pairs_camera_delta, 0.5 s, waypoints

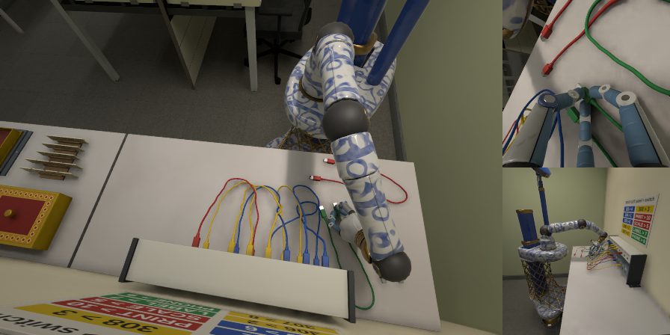R 284 143 747, -9 -28 96, 17 94 29, 12, tips 0 -12 147, 14 6 145, -14 6 145. Base. Camera 1566, -5 -42 -90

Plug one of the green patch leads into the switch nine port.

position x=-1 y=-9 z=-20 grip=-12 thumb thumb_x=+0 thumb_y=+7 thumb_z=-4 index index_x=-12 index_y=-4 index_z=-6 middle middle_x=+12 middle_y=-4 middle_z=-6
